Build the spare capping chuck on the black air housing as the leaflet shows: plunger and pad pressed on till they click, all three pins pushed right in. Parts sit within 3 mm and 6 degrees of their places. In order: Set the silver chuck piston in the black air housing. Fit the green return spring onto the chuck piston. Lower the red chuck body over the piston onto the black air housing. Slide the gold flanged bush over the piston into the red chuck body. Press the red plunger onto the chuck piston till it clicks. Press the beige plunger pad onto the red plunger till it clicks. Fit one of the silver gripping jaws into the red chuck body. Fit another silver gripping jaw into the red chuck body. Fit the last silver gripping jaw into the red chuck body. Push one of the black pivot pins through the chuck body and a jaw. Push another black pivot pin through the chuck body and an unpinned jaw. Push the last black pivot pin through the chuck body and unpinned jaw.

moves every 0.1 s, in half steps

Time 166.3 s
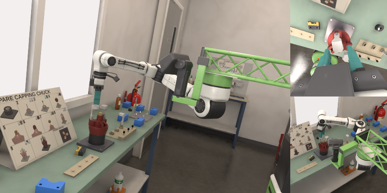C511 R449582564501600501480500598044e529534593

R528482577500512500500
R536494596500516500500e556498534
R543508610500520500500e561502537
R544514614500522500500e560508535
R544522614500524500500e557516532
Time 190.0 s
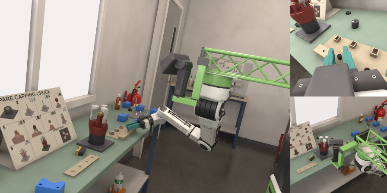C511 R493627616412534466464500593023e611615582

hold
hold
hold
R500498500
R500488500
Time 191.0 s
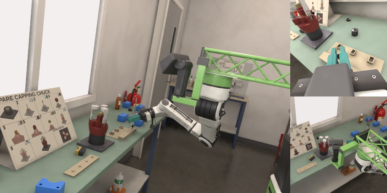C511 R492612615413535466464499593010e613609586

R474390466518502485500
R461404446528506476500
R449420428536506469500
R441434418537506465500
R435448412537504465500
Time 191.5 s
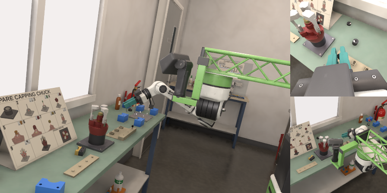C511 R481589601423561481465484592010e607584603

R436456409537504465500e384374555
R436464408536502463500e357366539
R434470404536502461500e336358519
R432476402533500460500e322364489
R434480402532500458500e316372460
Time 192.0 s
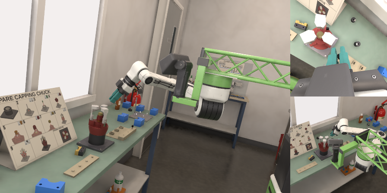C511 R464580577449586506458469585010e568550611

R436484401530498458500e317388432
R435490399530498456500
R436498397528498457500
R438506396527498455500
R441520399525498456500e356478358
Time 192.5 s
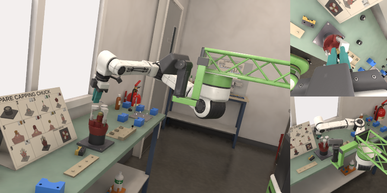C511 R448578553481594527446467577010e523529587

R450534407522496459500e382478354
R470554434517498469500e421498389
R492568465510498480500e455524439
R518586503e488542502
R537594528501500497500e511544539
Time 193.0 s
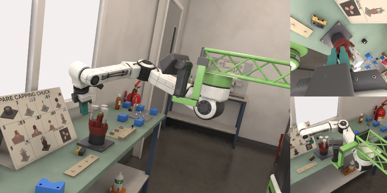C511 R441594537509591541435474572010e504531565

R542588539e520536548
R538574532
R527552523
R517532513
R508514506
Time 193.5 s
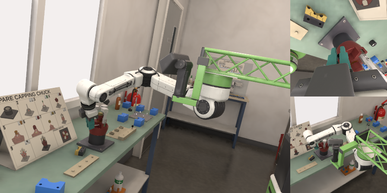C511 R449610544509591541436473572010e508539574

hold
hold
hold
R501498502499498498500
R503498503
R506500506499498498500
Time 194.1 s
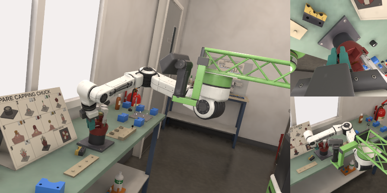C511 R450611545509591541435474571010e509539575

R508500506
R509500508
R509498508
R509498508
R509498508
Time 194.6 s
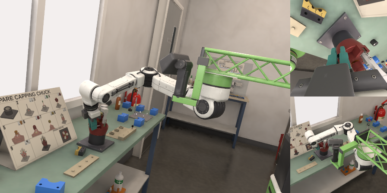C511 R452611547509591541434475571010e510539577

R509498508
R509498508
R509498508
R509498508
R509500508
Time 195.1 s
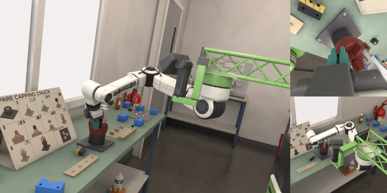C511 R454611549509591541434475571010e512539579

R509500508
R509498508
R506498506
R506498504
R504498505
